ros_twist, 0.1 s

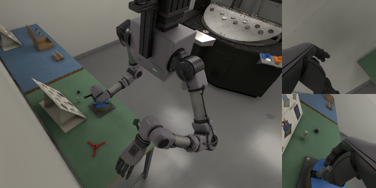R 249 -379 136, -1 -1 -100, -32 -95 1, 12, tips 15 30 124, 21 56 124, 5 59 125, -12 43 56, -28 40 51. L 440 270 409, 0 0 -100, -100 0 0, 96, tips 15 12 123, 26 -105 124, 5 -106 125, -16 -106 122, -40 -102 103. Base. Camera 650 517 1193, -50 -48 -72, -73 68 5

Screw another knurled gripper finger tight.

right_twist: {linear: {x: 0.004, y: 0.004, z: 0.004}, angular: {x: -0.02, y: 0.01, z: 2.09}}
right_gripper: {position: 0.015}
right_thumb: {thumb_x: 0.000, thumb_y: 0.000, thumb_z: 0.000}
right_index: {index_x: 0.000, index_y: 0.000, index_z: 0.000}
right_middle: {middle_x: 0.000, middle_y: 0.000, middle_z: 0.000}
right_ring: {ring_x: 0.000, ring_y: 0.000, ring_z: 0.000}
right_little: {little_x: 0.000, little_y: 0.000, little_z: 0.000}
left_twist: {linear: {x: 0.000, y: 0.000, z: 0.000}, angular: {x: 0.00, y: 0.00, z: 0.00}}
left_gripper: {position: 0.096}
left_thumb: {thumb_x: 0.000, thumb_y: 0.000, thumb_z: 0.000}
left_index: {index_x: 0.000, index_y: 0.000, index_z: 0.000}
left_middle: {middle_x: 0.000, middle_y: 0.000, middle_z: 0.000}
left_ring: {ring_x: 0.000, ring_y: 0.000, ring_z: 0.000}
left_little: {little_x: 0.000, little_y: 0.000, little_z: 0.000}
cmd_vel: {linear: {x: 0.000, y: 0.000}, angular: {z: 0.00}}
